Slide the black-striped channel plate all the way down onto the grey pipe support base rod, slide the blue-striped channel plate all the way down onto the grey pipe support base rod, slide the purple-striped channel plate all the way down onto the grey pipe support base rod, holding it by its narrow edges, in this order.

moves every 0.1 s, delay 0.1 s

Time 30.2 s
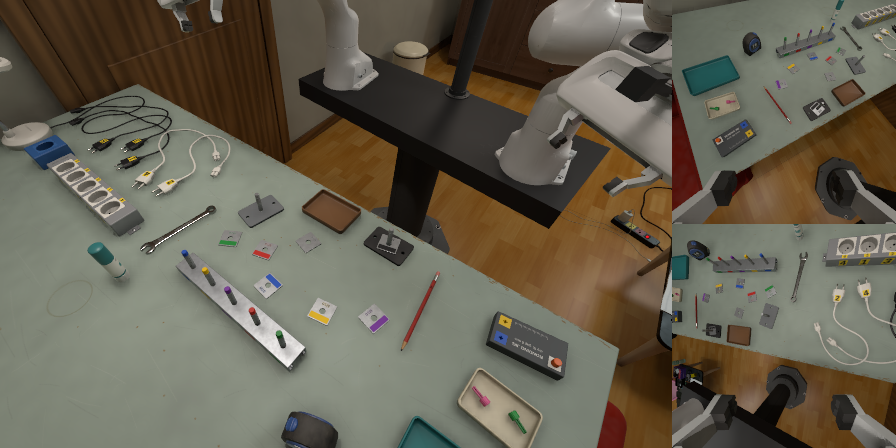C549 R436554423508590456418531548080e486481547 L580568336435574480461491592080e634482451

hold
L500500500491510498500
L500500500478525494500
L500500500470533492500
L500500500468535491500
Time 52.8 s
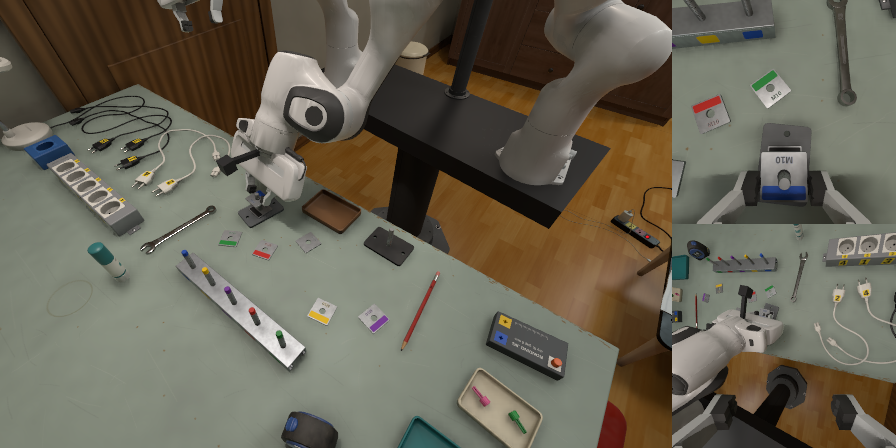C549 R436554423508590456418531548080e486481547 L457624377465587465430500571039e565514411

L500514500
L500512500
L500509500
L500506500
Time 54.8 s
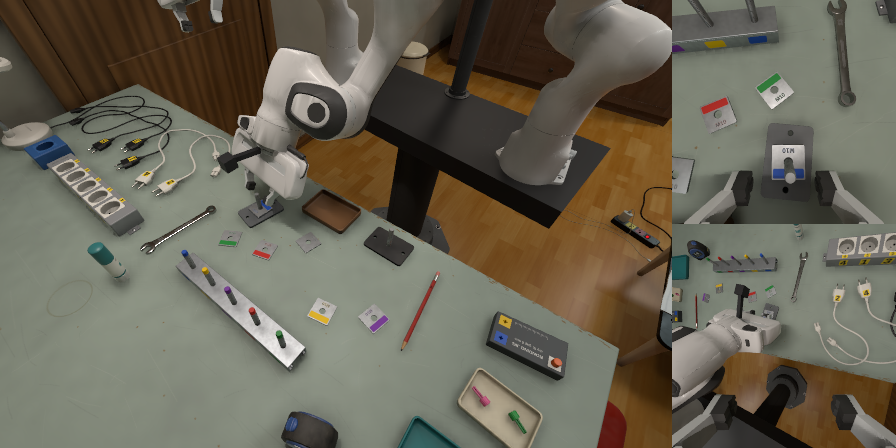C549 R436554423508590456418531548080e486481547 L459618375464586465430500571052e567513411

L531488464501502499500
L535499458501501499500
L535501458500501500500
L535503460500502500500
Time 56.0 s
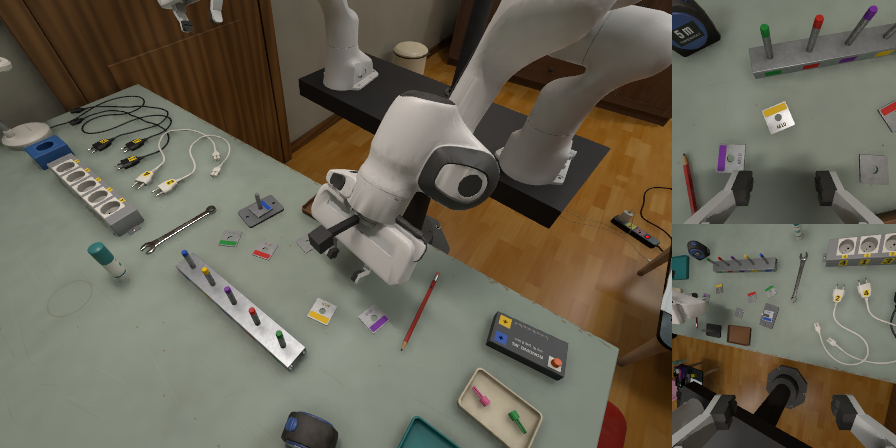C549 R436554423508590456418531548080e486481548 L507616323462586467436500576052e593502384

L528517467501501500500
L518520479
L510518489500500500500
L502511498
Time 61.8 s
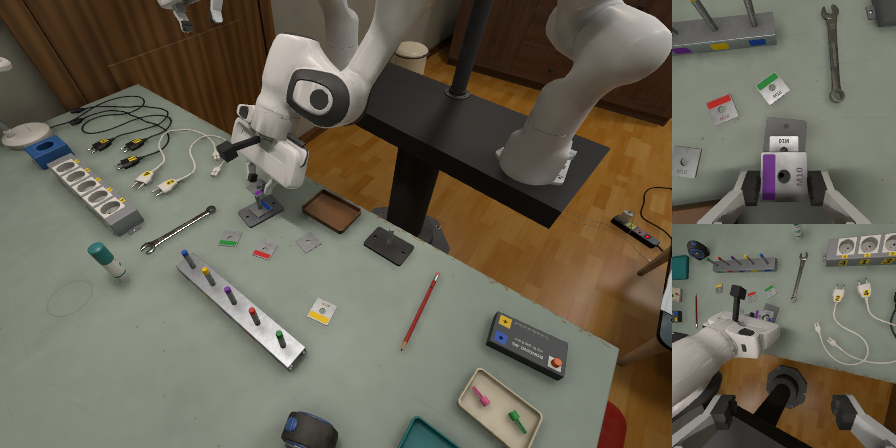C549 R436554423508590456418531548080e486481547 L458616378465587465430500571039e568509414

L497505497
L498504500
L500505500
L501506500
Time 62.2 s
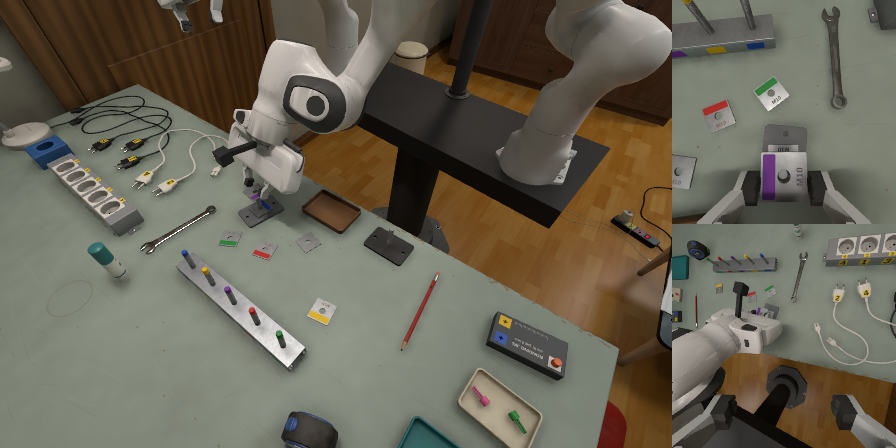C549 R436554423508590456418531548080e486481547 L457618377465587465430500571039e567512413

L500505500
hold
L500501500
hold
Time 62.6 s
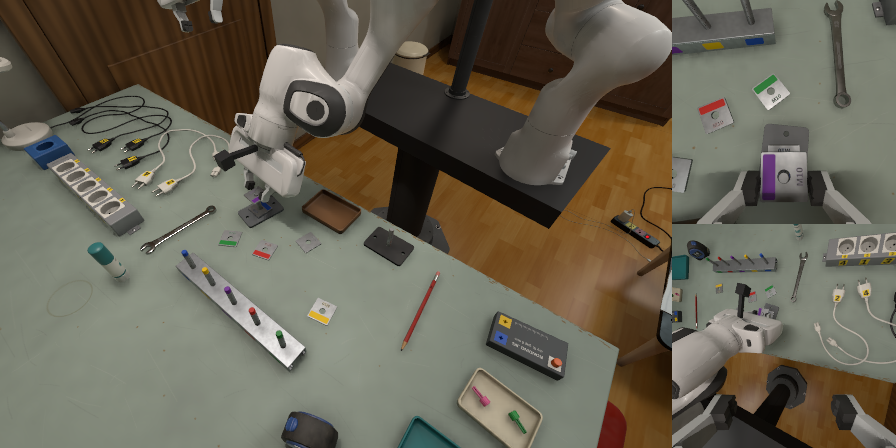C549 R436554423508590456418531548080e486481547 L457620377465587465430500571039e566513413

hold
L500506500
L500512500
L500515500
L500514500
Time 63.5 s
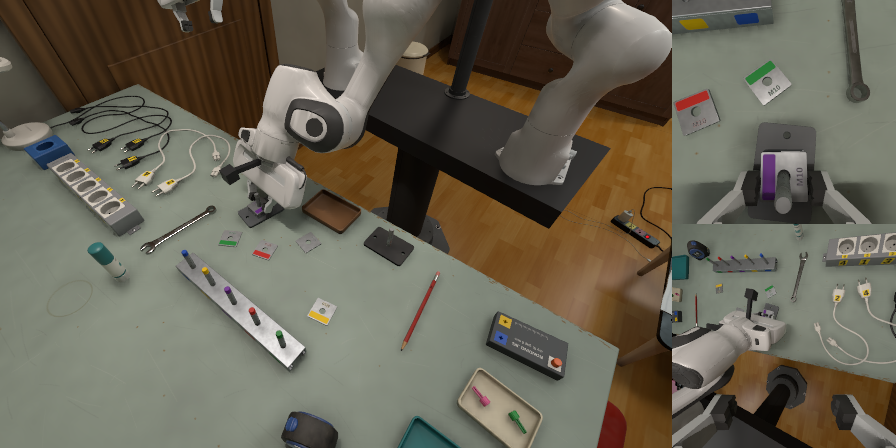C549 R436554423508590456418531548080e486481547 L457629377465587465430500571039e563518413

hold
hold
L500500500500500500513
hold
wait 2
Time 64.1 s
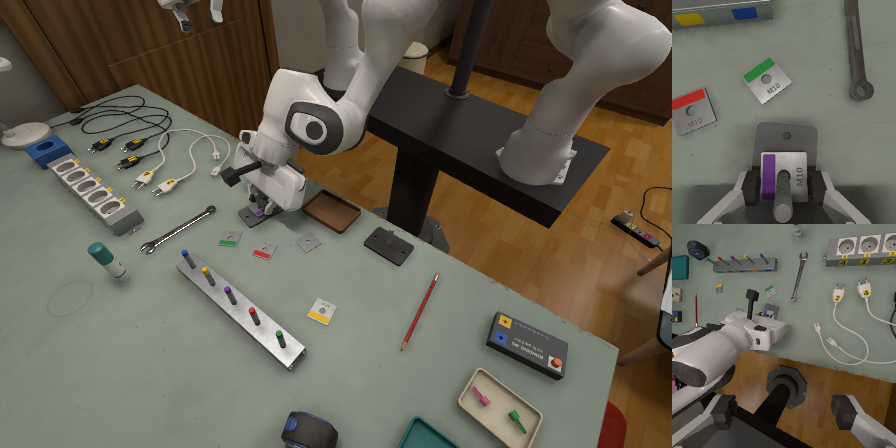C549 R436554423508590456418531548080e486481547 L457630377464587465430500571039e562519413

hold
hold
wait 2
L500490500
L501478500
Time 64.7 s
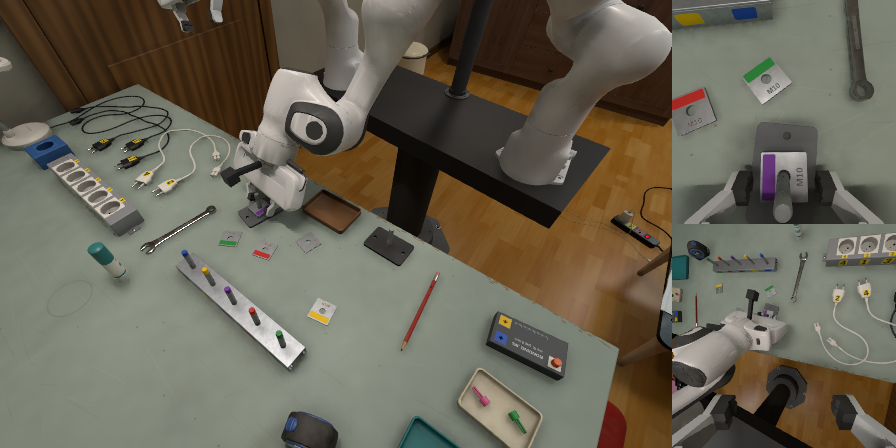C549 R436554423508590456418531548080e486481547 L457630377465587465430500571052e562519413

L502467502
L505464505
L510463509
L514466513
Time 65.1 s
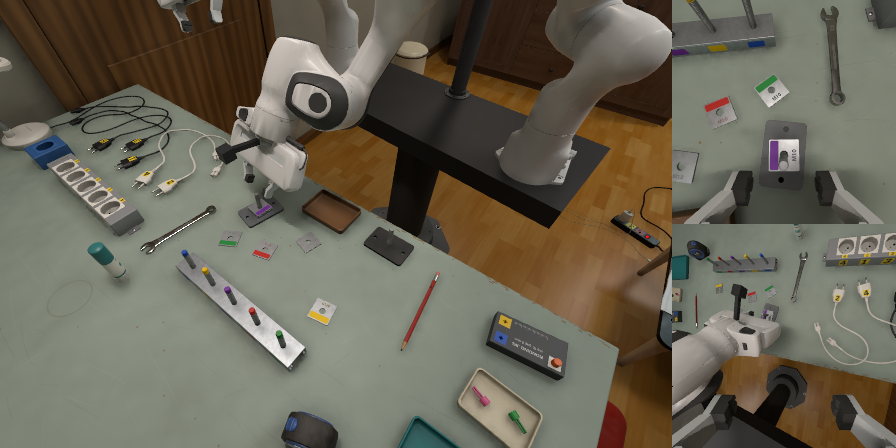C549 R436554423508590456418531548080e486481547 L459613379464586465430500571052e570507414

L517469516
L518472517
L515478514
L510486510
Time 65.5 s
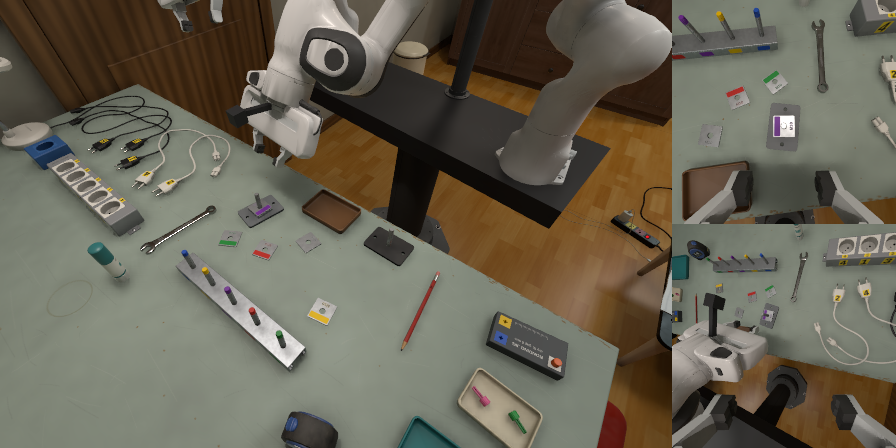C549 R436554423508590456418531548080e486481547 L466601386464586465430500571052e578499417

L505494504
L502498502
hold
hold
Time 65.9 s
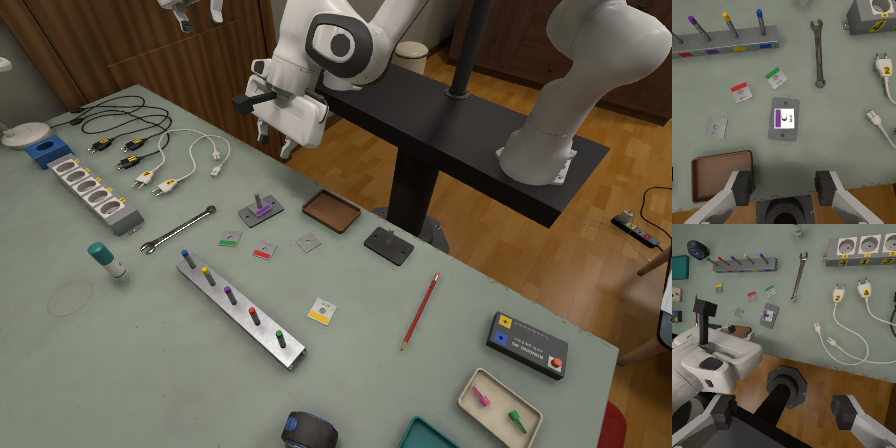C549 R436554423508590456418531548080e486481547 L468599388464587465430500571052e582496418

hold
hold
hold
hold
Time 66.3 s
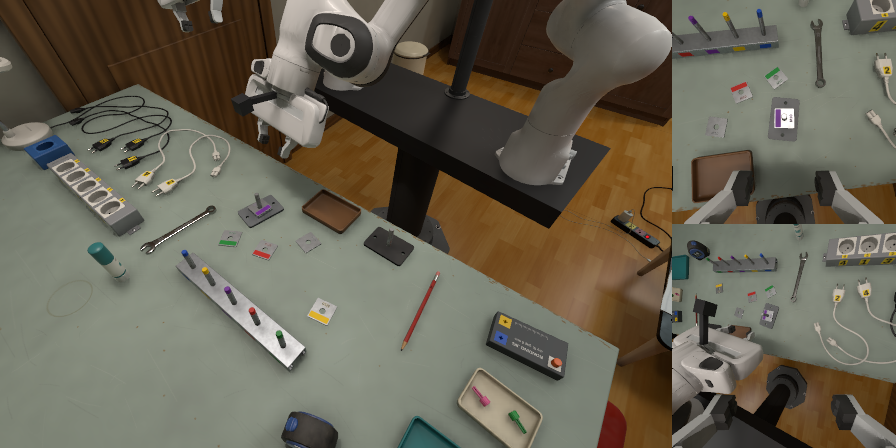C549 R436554423508590456418531548080e486481547 L468599388464587465430500571052e582496418

hold
hold
hold
hold
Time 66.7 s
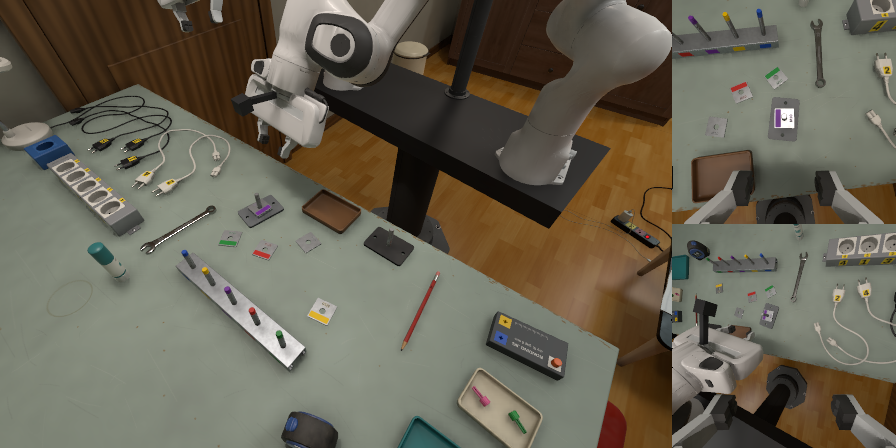C549 R436554423508590456418531548080e486481547 L468599388464587465430500571052e582496418

done
